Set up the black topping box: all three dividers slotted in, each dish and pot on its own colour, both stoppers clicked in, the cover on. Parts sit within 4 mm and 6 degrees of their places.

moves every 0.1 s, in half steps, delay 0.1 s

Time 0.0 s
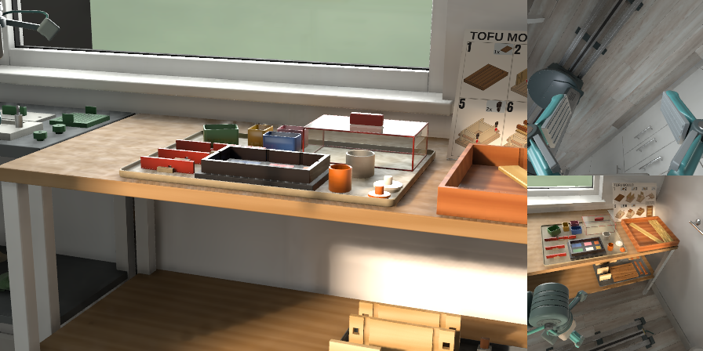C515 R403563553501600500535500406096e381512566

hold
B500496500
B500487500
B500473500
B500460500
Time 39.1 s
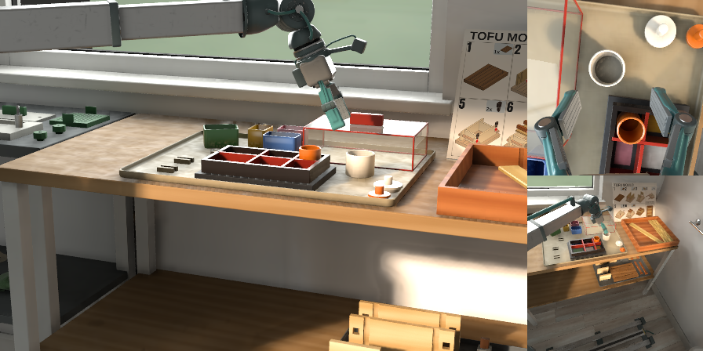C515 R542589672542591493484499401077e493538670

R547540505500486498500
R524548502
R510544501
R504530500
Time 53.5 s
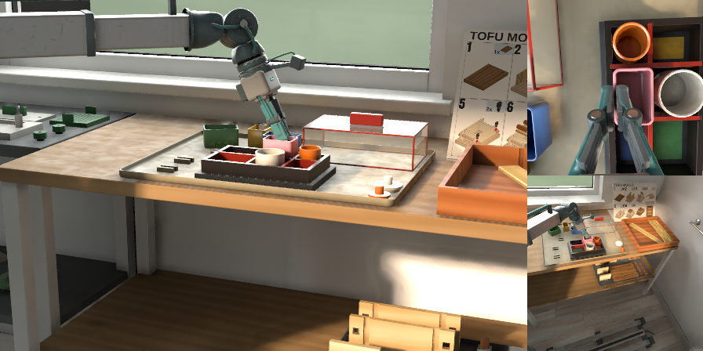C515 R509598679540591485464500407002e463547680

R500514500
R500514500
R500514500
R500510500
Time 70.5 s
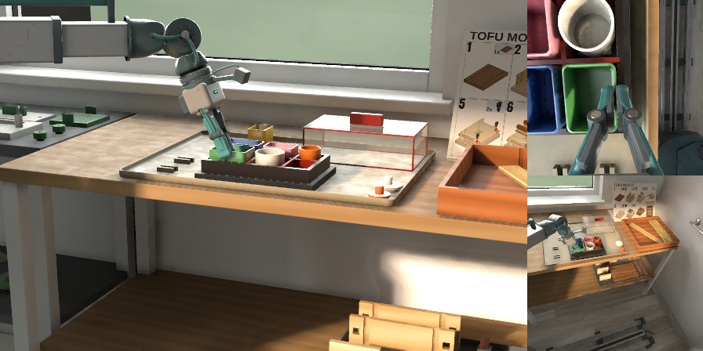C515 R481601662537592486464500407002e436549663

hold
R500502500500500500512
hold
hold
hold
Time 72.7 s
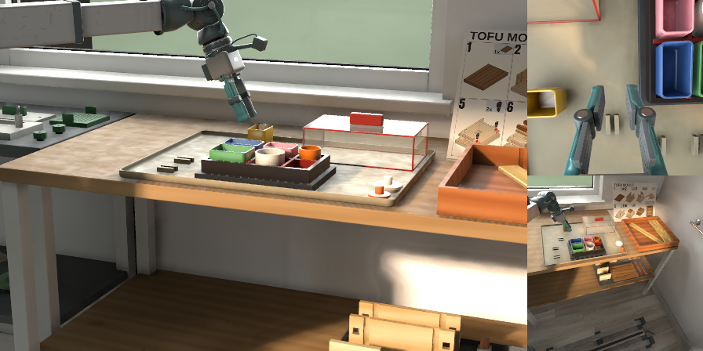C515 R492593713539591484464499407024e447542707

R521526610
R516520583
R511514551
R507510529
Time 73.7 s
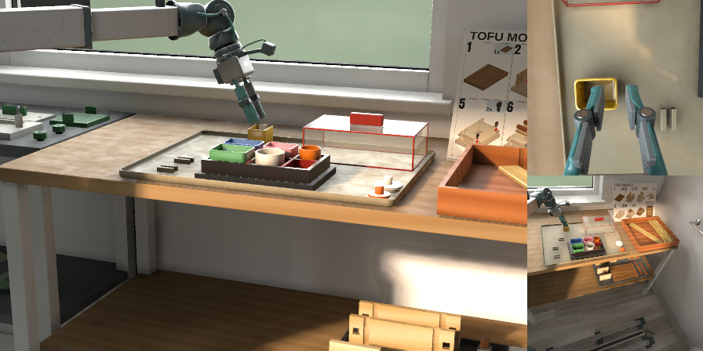C515 R495597727539591485464500407024e451546722

R500530500
R500540498
R500538498
R500530498500500500476
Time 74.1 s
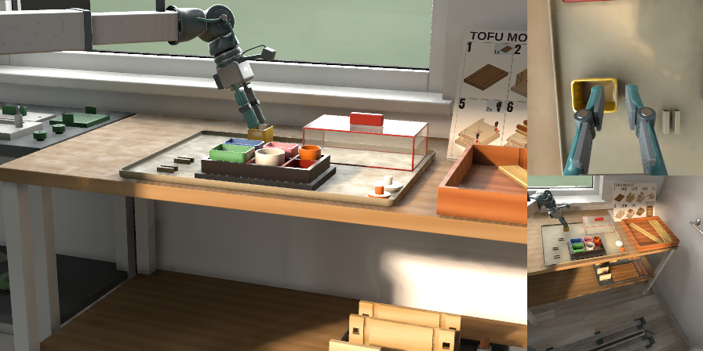C515 R495602727539591484464500407024e451550722

R500518500
R500510500
hold
hold
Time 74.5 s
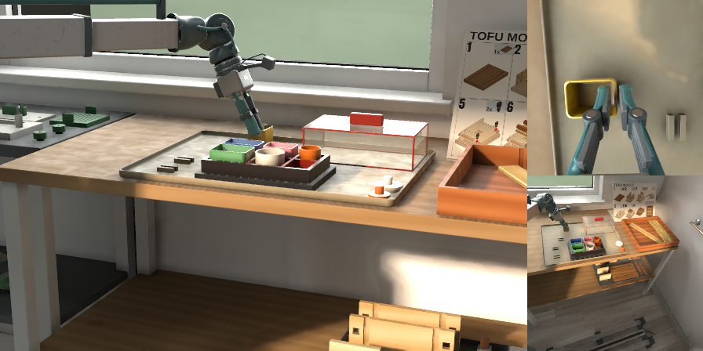C515 R495605727539591484464500407002e451552722

hold
R500498500
R501490494
R502474484
R510448461
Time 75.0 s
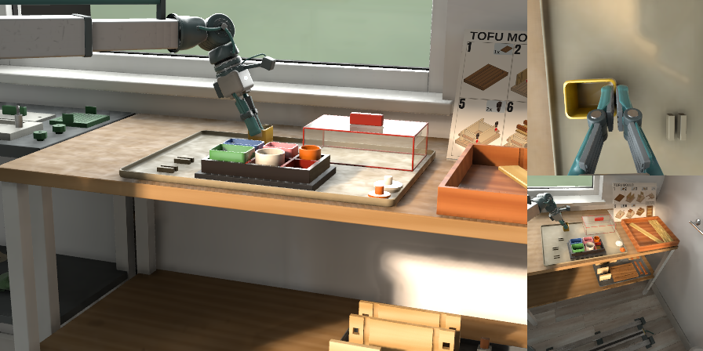C515 R495604726539591484464500407002e452551721

R516424434
R525410403
R530406376
R536424356
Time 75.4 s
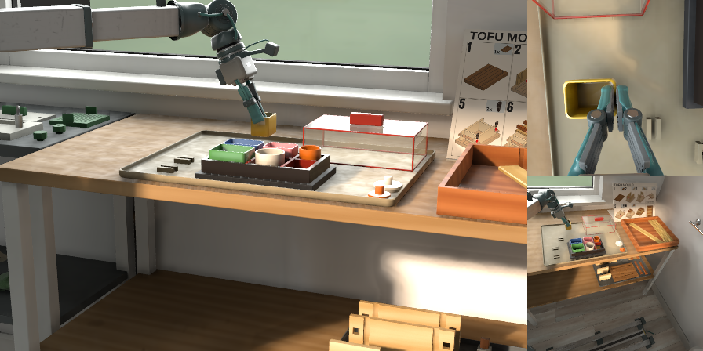C515 R497593715539591485464500407002e454540709

R539446343
R540470339
R540486337
R540494337
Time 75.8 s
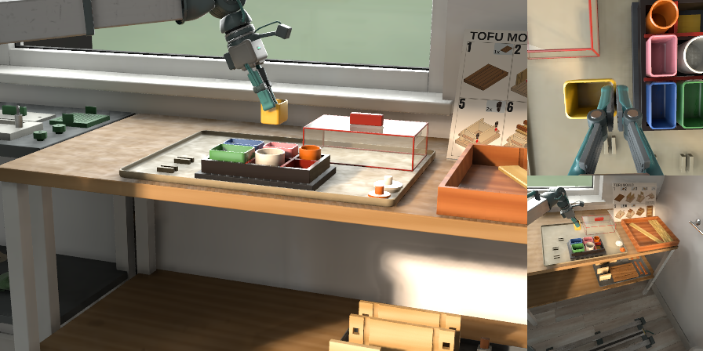C515 R504584690539591485464500407002e459534687

R540498339
R537498346
R534500358
R528506381
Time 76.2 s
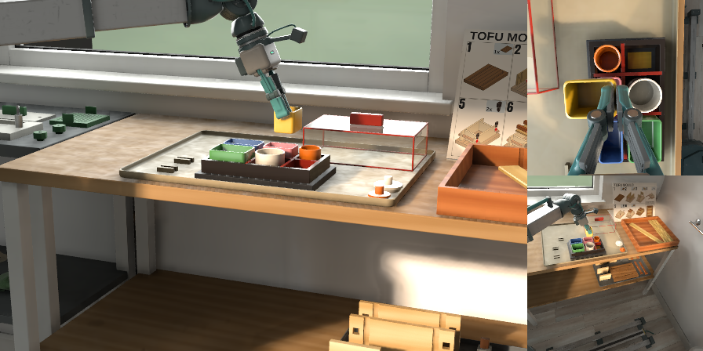C515 R510584665539591485464500407002e464534665

R523516407
R514534440
R509550465
R505552485
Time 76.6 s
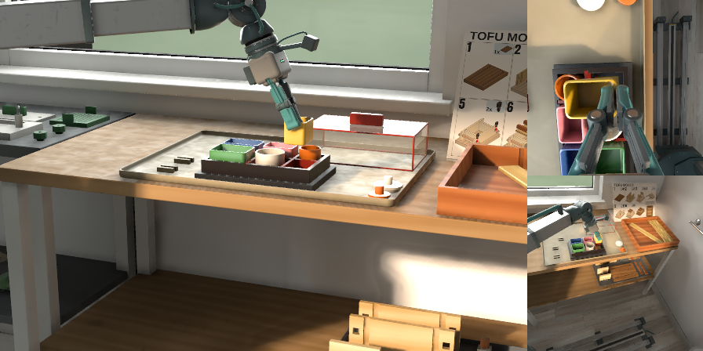C515 R513588650539591485464500407002e467538654

R501542494
R500526498
hold
hold
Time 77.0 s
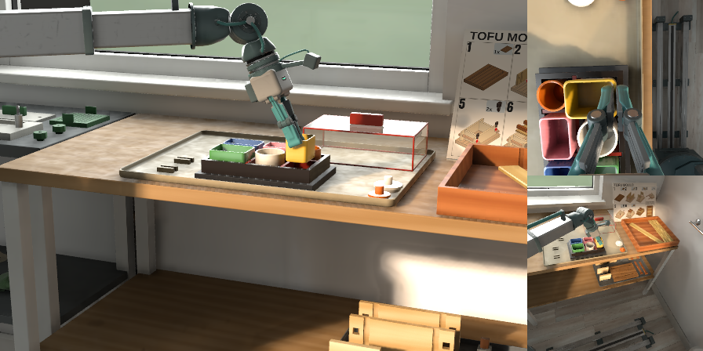C515 R514593649539591484464500407002e467542653

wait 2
R500500500
R500502500
R500506500
R500510500
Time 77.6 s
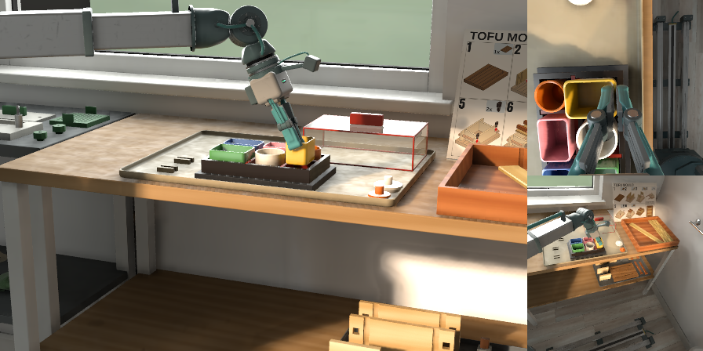C515 R514594649539591484464500407002e467543653

R500512500
R500514500
R500514500
R500514500
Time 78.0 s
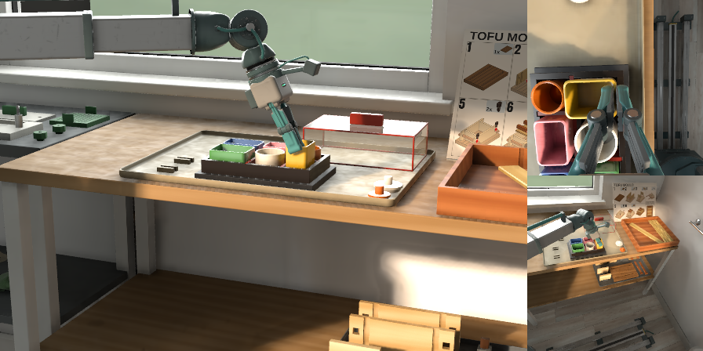C515 R514596649539591484464500407002e467545653

R500516500
R500516500
R500516500
R500514500
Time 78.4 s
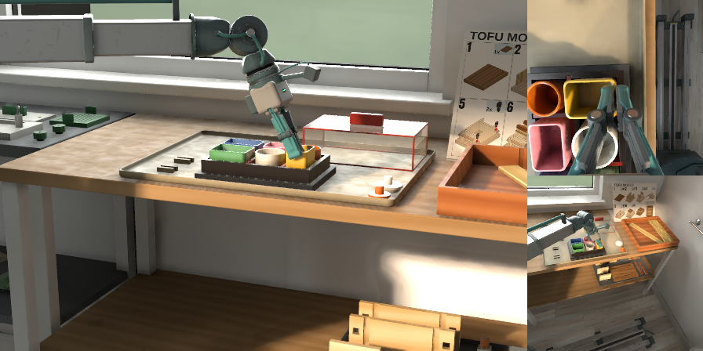C515 R514599649539591484464500407002e467547653

R500514500
R500514500
R500512500
hold
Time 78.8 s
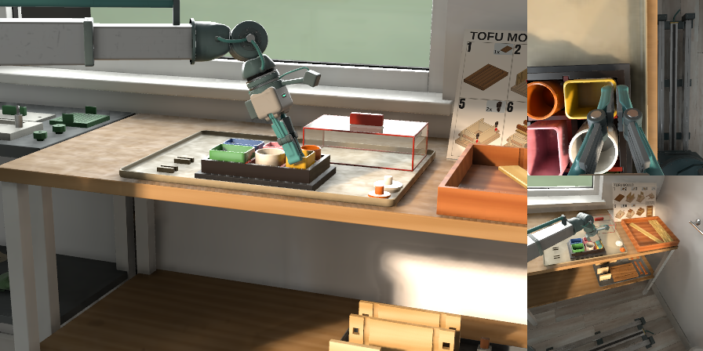C515 R514601649539591484464500407002e467549653

hold
hold
hold
R500502500500500500512
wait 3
